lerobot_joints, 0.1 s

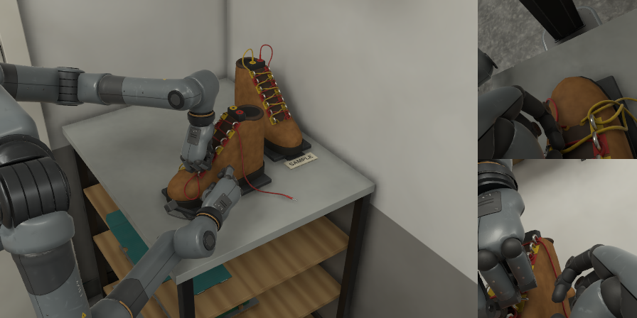R joints -8 18 -29 101 -12 8 74, 549 -48 95, 45 82 -36, 81 -21 55, 3, tips 17 33 108, 25 60 109, 6 44 75, -13 40 67. L joints 57 28 -54 95 71 -97 -95, 552 8 112, 49 6 -87, 82 29 49, 0, tips 16 -38 107, 24 -52 109, 6 -45 64, -13 -42 57. Torso joints 663. Base. Camera -100 -944 951, 51 64 -58, 78 -62 0
{"right_j1.pos": -7.6, "right_j2.pos": 18.1, "right_j3.pos": -28.9, "right_j4.pos": 100.6, "right_j5.pos": -12.4, "right_j6.pos": 8.1, "right_j7.pos": 73.7, "right_grip.pos": 3, "right_thumb_x.pos": 17.0, "right_thumb_y.pos": 32.7, "right_thumb_z.pos": 107.6, "right_index_x.pos": 25.2, "right_index_y.pos": 60.4, "right_index_z.pos": 108.9, "right_middle_x.pos": 5.6, "right_middle_y.pos": 43.5, "right_middle_z.pos": 74.9, "right_ring_x.pos": -13.1, "right_ring_y.pos": 40.1, "right_ring_z.pos": 66.9, "left_j1.pos": 56.8, "left_j2.pos": 27.6, "left_j3.pos": -53.8, "left_j4.pos": 95.1, "left_j5.pos": 71.1, "left_j6.pos": -97.1, "left_j7.pos": -94.8, "left_grip.pos": 0, "left_thumb_x.pos": 16.1, "left_thumb_y.pos": -38.0, "left_thumb_z.pos": 106.9, "left_index_x.pos": 24.3, "left_index_y.pos": -51.8, "left_index_z.pos": 109.1, "left_middle_x.pos": 5.6, "left_middle_y.pos": -44.6, "left_middle_z.pos": 63.5, "left_ring_x.pos": -13.5, "left_ring_y.pos": -42.0, "left_ring_z.pos": 56.8, "t1.pos": 663.2, "forward.pos": 0.0, "left.pos": 0.0, "turn_left.pos": 0.0}

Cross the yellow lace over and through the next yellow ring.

{"right_j1.pos": -7.1, "right_j2.pos": 17.7, "right_j3.pos": -29.5, "right_j4.pos": 100.9, "right_j5.pos": -12.7, "right_j6.pos": 6.9, "right_j7.pos": 73.7, "right_grip.pos": 3, "right_thumb_x.pos": 17.0, "right_thumb_y.pos": 32.6, "right_thumb_z.pos": 107.7, "right_index_x.pos": 24.9, "right_index_y.pos": 59.7, "right_index_z.pos": 108.9, "right_middle_x.pos": 5.6, "right_middle_y.pos": 42.7, "right_middle_z.pos": 74.5, "right_ring_x.pos": -13.3, "right_ring_y.pos": 40.0, "right_ring_z.pos": 67.0, "left_j1.pos": 56.9, "left_j2.pos": 27.5, "left_j3.pos": -53.8, "left_j4.pos": 95.0, "left_j5.pos": 71.1, "left_j6.pos": -97.1, "left_j7.pos": -94.9, "left_grip.pos": 0, "left_thumb_x.pos": 18.2, "left_thumb_y.pos": -43.6, "left_thumb_z.pos": 103.9, "left_index_x.pos": 23.4, "left_index_y.pos": -45.3, "left_index_z.pos": 105.1, "left_middle_x.pos": 5.6, "left_middle_y.pos": -44.6, "left_middle_z.pos": 63.5, "left_ring_x.pos": -13.2, "left_ring_y.pos": -41.2, "left_ring_z.pos": 57.3, "t1.pos": 663.2, "forward.pos": 0.0, "left.pos": 0.0, "turn_left.pos": 0.0}
